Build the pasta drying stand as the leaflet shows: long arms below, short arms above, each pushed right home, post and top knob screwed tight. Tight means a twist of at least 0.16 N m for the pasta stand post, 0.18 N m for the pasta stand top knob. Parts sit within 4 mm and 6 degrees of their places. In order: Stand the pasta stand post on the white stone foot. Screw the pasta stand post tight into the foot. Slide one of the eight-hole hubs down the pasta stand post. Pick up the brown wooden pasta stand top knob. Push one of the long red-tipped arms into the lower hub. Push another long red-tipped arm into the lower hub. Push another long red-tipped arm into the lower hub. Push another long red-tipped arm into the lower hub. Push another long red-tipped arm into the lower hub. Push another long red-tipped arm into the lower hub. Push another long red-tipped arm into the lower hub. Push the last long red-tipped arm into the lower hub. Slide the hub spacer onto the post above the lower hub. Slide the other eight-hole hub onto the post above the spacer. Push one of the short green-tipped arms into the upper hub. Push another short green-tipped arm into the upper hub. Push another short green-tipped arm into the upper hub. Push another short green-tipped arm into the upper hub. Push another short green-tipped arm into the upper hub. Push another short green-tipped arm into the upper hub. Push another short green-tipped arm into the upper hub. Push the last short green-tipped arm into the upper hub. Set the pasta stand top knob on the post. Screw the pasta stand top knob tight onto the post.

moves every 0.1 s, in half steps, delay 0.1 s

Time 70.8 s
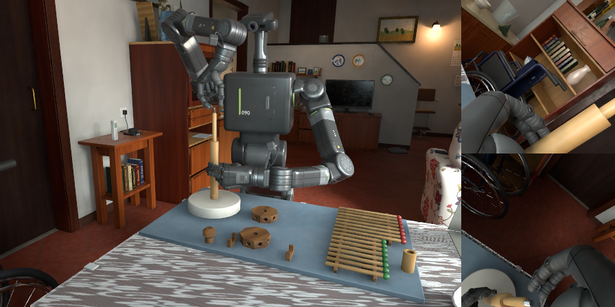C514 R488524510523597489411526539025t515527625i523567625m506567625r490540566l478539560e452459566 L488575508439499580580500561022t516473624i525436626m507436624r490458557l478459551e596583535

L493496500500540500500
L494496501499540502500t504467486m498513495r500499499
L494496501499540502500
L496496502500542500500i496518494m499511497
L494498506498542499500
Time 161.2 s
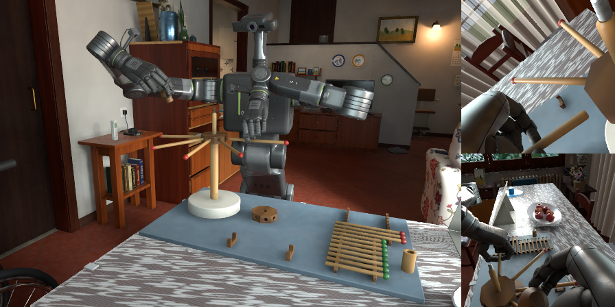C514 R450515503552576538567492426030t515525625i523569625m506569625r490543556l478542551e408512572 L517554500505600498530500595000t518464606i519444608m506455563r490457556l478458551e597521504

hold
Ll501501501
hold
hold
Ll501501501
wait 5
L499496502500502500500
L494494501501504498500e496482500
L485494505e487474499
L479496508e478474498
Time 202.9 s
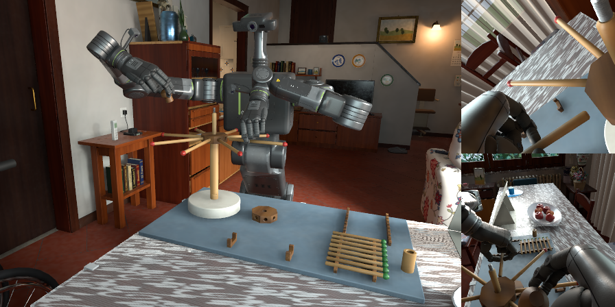C514 R450515503552576538567492426030t516525624i523570625m506570625r490543556l478542551e408512572 L516554498505600498535500594000t518464606i519444607m506455563r489457556l478458551e596528505

hold
hold
L504500500
hold
hold
hold
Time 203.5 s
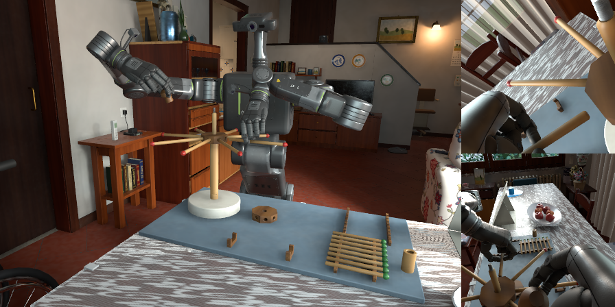C514 R450515503552576538567492426030t516525624i523570625m506570625r490543556l478542551e408512572 L516554498505600498535500594000t518464606i519444607m506455563r489457556l478459552e597528505

Ll501501501
hold
hold
Ll501501501
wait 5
L493496507500498500500e490492496
L483496513499496502500e480482494
L472496518e471472493
L468498517e470464495
L469498516e472460496
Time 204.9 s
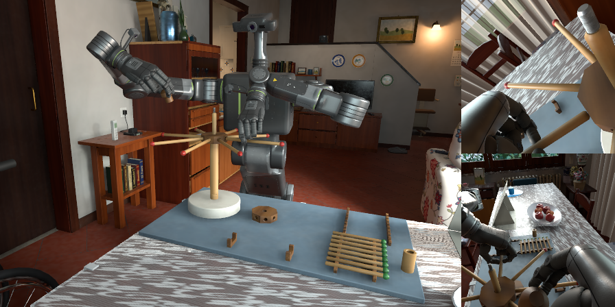C514 R450515503552576538567492426030t516525624i523570625m506570625r490543556l478542551e408512572 L512554500505600498533500594000t518464606i519444607m506455563r489457556l479460552e592524504

L473498513502500501500e475460498
L486498508e488468500
L496498502500502500500e503478499
Rt500511498i499494499m500494499 L503498499500504500500e504490500
Le504496500
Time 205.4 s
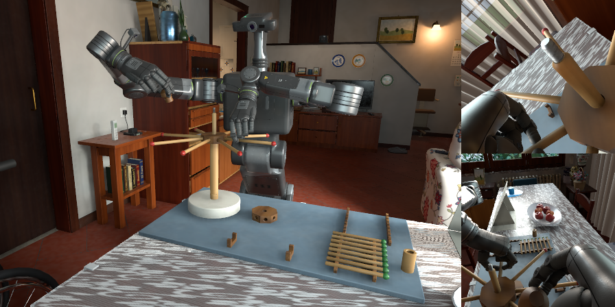C514 R450515503552576538567492426030t515525624i523570625m506570625r490543556l478542551e408512572 L508554502505600498534500594000t517464606i519444607m506455563r489457556l479460552e589517503

L501496498
L500496500499502502500
L502498501
hold
L502498504500496500500
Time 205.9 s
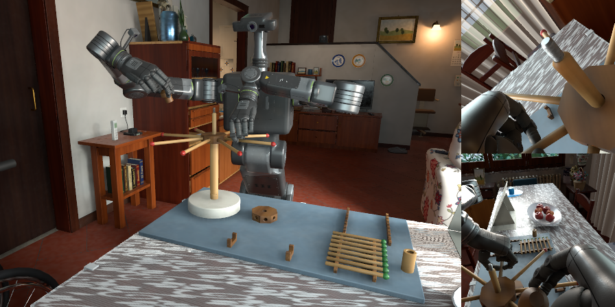C514 R450515503552576538567492426030t515525625i523570625m506569625r490543556l478542551e408512572 L508554502504600498536500593000t517464606i519444607m506455563r489457556l479460552e590517503

L503498507500492500500
L503500507
hold
hold
L502500501
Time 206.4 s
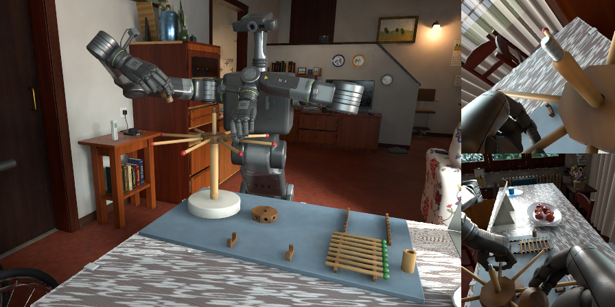C514 R450515503552576538567492426030t515525625i523570625m506569625r490543556l478542551e408512572 L508554502504600498532500595000t517464606i519444607m506455563r489457556l479460552e589517503

hold
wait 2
Lt501497499i501503499l500500501
Lt501500500i500501500l500500501
Lt500501500i500499500l501500500
Lt500502500i500498500l501500500
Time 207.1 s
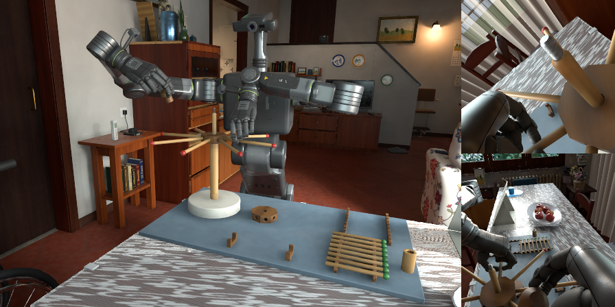C514 R450515503552576538567492426030t515525625i523570625m506569625r490543556l478542551e408512572 L508554502504600498532500595001t517465606i519443608m506455563r489457556l478460553e589517503

Lt500502500i500498499
Lt500503501i499497499
L503498502t500505502i499495500m500501504r500500503l500500502
Lt500503500m500501506r500501504l501502503
Lt500502499m500500506r500502507l501501505
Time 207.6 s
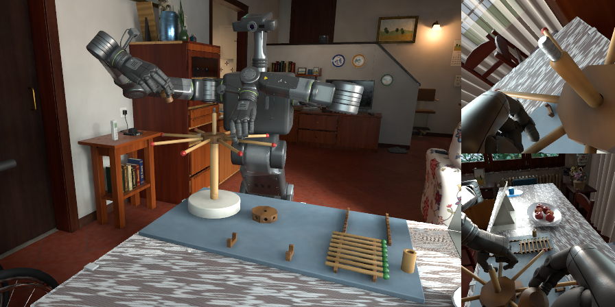C514 R450515503552576538567492426030t515525625i523570625m506569625r490543556l478542551e408512572 L508554502504600498532500595008t517470608i518438607m506456566r490458558l478460554e589517503

Li500498500m500500506
Li500499500m500500505r500500503l500499503
Lm500501504r500500502l500500502
L503486502r500500502
L503466502
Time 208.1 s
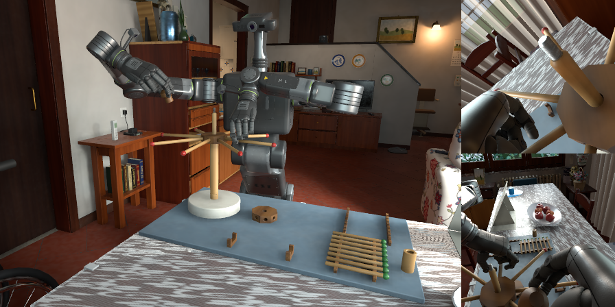C514 R450515503552576538567492426030t515525625i523570625m506569625r490543556l478542551e408512572 L508554502504600499532500595009t517470606i518436608m506457573r490459564l478461559e589517503

L500440512500502504500m500500501r500500502e501456503
L498420529497506512500e510436506
L488412556493512522500e509436508
L473414583491518532500e493458507
L452430595495520537500e470482502
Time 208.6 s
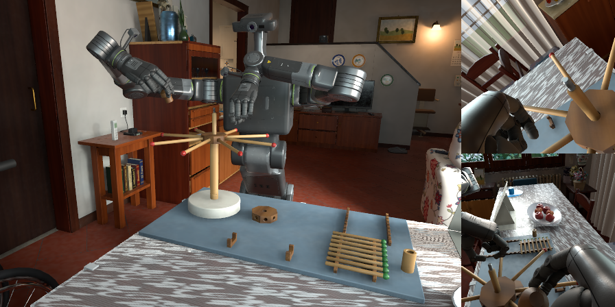C514 R450514503552576538567492426030t515525625i523570625m506569625r490543556l478542551e408512572 L504536512491599495538508592009t517470606i518436608m506457574r490459566l478461559e590505505

L428450591500518538500e445492501
L404474576506514532500
L386500556511510524500
L379522530515504517500
L379540508520500510500
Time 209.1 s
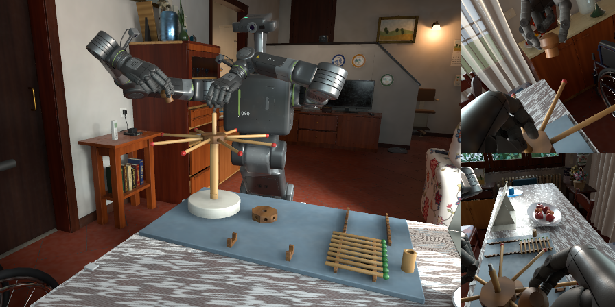C514 R450515503552576538567492426030t515525625i523570625m506569625r490543556l478542551e408512572 L480531528467595502545514588009t517470606i518436608m506457574r490459566l478461559e571506505

L384556493520496506500e415546515
L391570481519492503500e422546519
L415572477516492501500e442536517
L444568481512494500500e461518513
L471546486506496499500e481500507
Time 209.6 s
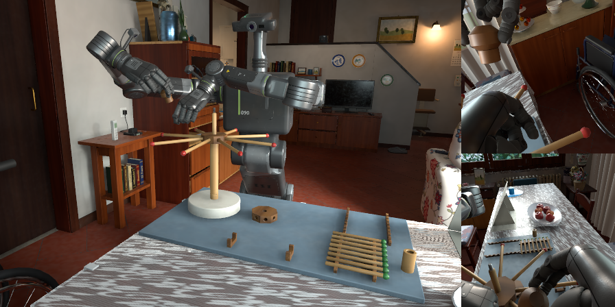C514 R450515503552576538567492426030t515525625i523570625m506569625r490543556l478542551e408512572 L455547525466593514541501591009t517470606i518436608m506457574r490459566l478461559e554515509

L493524493e493498503
hold
hold
hold
hold
hold
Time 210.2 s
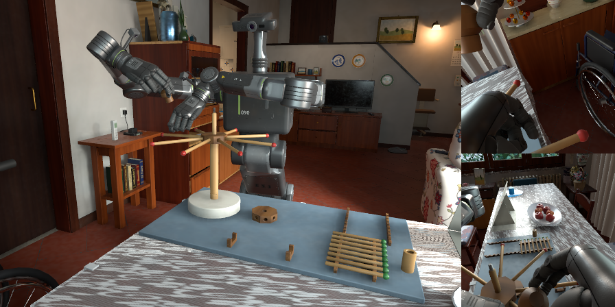C514 R450515503552576538567492426030t515525625i523570625m506569625r490543556l478542551e408512572 L454550524466593515540500592009t517470606i518436608m506457574r490459566l478461559e554514509

L500514500e500494500
L498528499501498503500e503488499
L497528493e503492499
L497514486
L498504489
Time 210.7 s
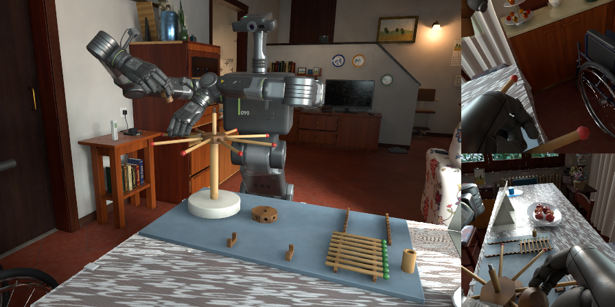C514 R450514503552576538567492426030t515525625i523570625m506569625r490543556l478542551e408512572 L453555523465592515539500592009t517470606i518436608m506457574r490459566l478461559e554513509

hold
hold
Lr500501500
hold
Lr501501500
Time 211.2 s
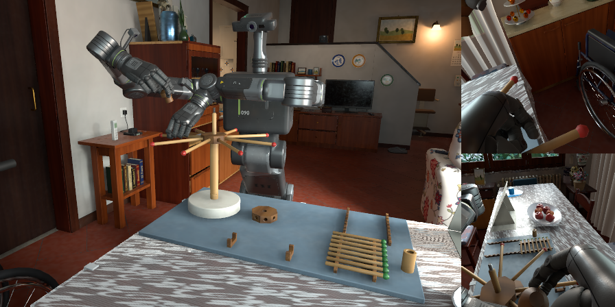C514 R450515503552576538567492426030t515525625i523570625m506569625r490543556l478542551e408512572 L453555522465592515539500592009t517470606i518436608m506457574r490460566l478461559e554513509

hold
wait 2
L504478505
L506460509r499499500
L505446510e498456506
L506452509e499444509
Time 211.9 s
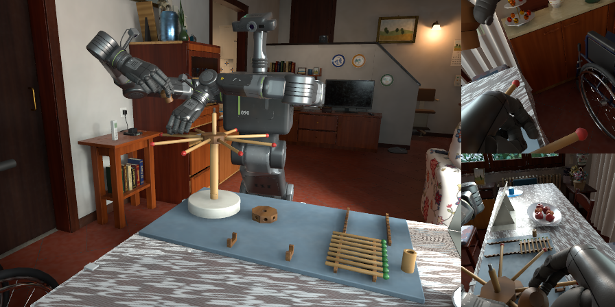C514 R450515503552576538567492426030t515525625i523570625m506569625r490543556l478542551e408512572 L453549523465592515539500592009t517470606i518436608m506457574r490460566l478461559e554510509

L504466505e500456507
hold
hold
hold
hold
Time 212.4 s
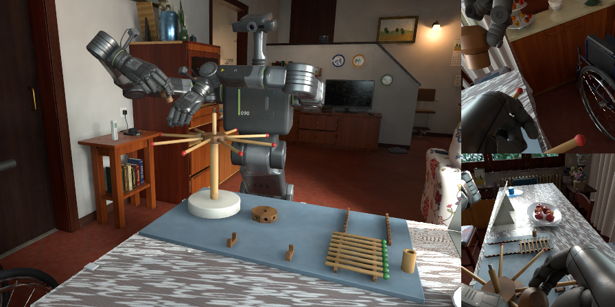C514 R450515503552576538567492426030t515525625i523570625m506569625r490543556l478542551e408512572 L453545523465592515539500592009t517470606i518436608m506457574r490460566l478461559e554504510

Lt500501501i499499502m500500501
Lt501507509i499491511m499499509
L503498502t501521517i500477517m498486534
Lt500530516i504466513m497457547
Lt500529508i504470504m500443538
Lt498522500i506483499m502457516
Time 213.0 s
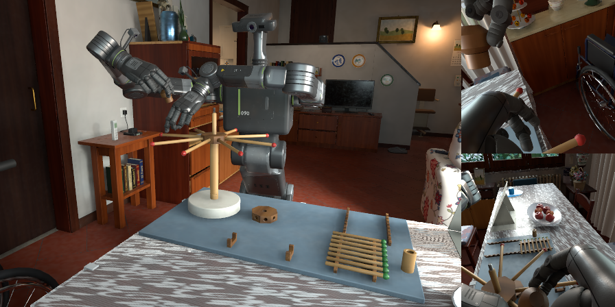C514 R450515503552576538567492426030t515525625i523570625m506569625r490543556l478542551e408512572 L453546523465592515539500592084t518503625i520398625m504410625r490460566l478461559e555504510

Lt497512498i504494499m502477501
Lm501489500
Li501499500
Lt500501500
L507488512502498501500t500489502i500510502m500509500
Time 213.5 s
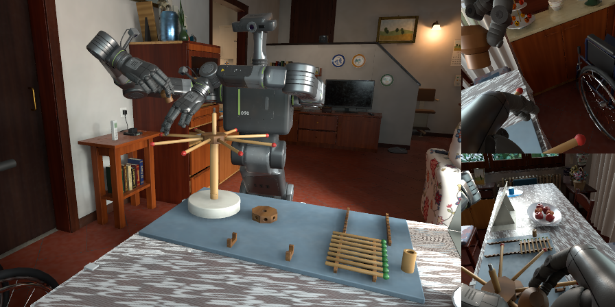C514 R450515503552576538567492426030t515525625i523570625m506569625r490543556l478542551e408512572 L453545523465592515539500592096t515512623i524394624m506393626r490460566l478461559e555504510

Re501500498 L515472529502494504500t500483502i500516502m500512500e503466507
L536452551505486508500i500515501m500511500e512442510
L560434574510478511500t500489500i500510500m500511500e521434511
L586424574515470514500t500490500i500510500m500512500e535448505
L607422551517466513500t500488500i500511500m500512500e556458498
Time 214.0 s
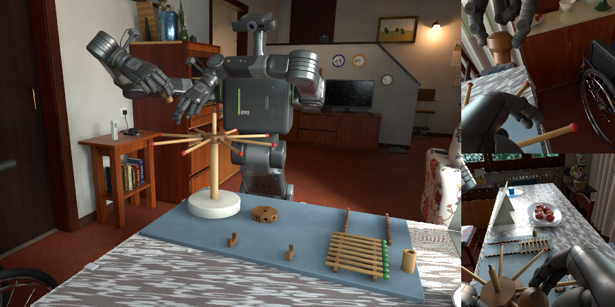C514 R450515503552576538567492426030t515525625i523570625m506569625r490543556l478542551e408512572 L463534536456589515526497596064t515492625i524414626m506412626r490460566l478461559e559493512

L621426518519464512500i500510500m500512500e579466491
L629434487520464510500t500497499i500500499m500502499e602474489
L628442458517464506500t500501500i500502500m500502500
L625452437515466502500t500501500i500502500m500501500
L620464422514470500500t500496500i500505500m500505500r500500499
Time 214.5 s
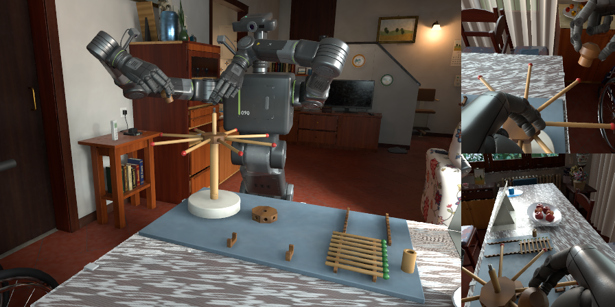C514 R450515503552576538567492426030t515525625i523570625m506569625r490543556l478542551e408512572 L492519532445583512497484599049t515485625i524423626m506421625r490460566l478461559e583488510

L618472411513472499500t500498500i500501500m500502500r501500500
L614480407509472496500t500497500i500501500m500502500
L611486404507472497500t499500500i500499500
L608492401505474496500t499500500r499500500e604528523
L607498399505474496500t500501500r499500500
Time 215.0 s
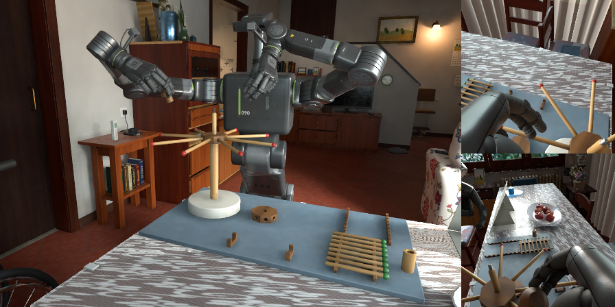C514 R450515503552576538567492426030t515525625i523570625m506569625r490543556l478542551e408512572 L522514506444583505473476593044t515482625i524424626m506424625r490460566l478461559e612495512

L605502398504474493500
L603508397504474493500
L600514398502474494500
L599518400500474493500
L598522401498476492500e546524525
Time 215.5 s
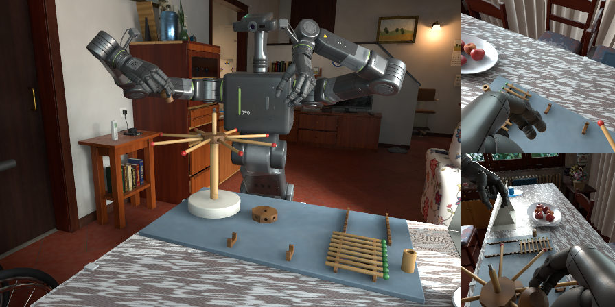C514 R450515503552576538567492426030t515525625i523570625m506569625r490543556l478542551e408512572 L544517483448585497454475585044t515483625i524424626m506424625r490460566l478461559e629502519

L599528400498476492500e542522524
L597534403498476492500e532518520
L598540406496474491500
L597546407495474492500
L596554412494474491500
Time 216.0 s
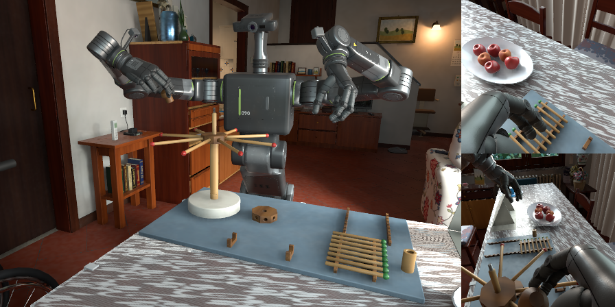C514 R450514503552576538567492426030t515525625i523570625m506569625r490543556l478542551e408512572 L571528456456589485435480573044t515483625i524424626m506424625r490460566l478461559e637508523

L594562415494474491500
L591570420493474488500
L588578428493474488500
L585586433492476490500
L581596440492476490500
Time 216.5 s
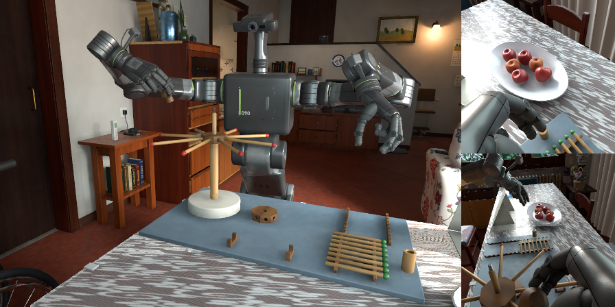C514 R450514503552576538567492426030t515525625i523570625m506569625r490543556l478542551e408512572 L592544439467591474421489560044t515483625i524424626m506424625r490460566l478461559e639515525

L575608446492478490500
L565616454491478492500
L555624462491480492500e492536495
L542632467493484493500
L527634472494490494500
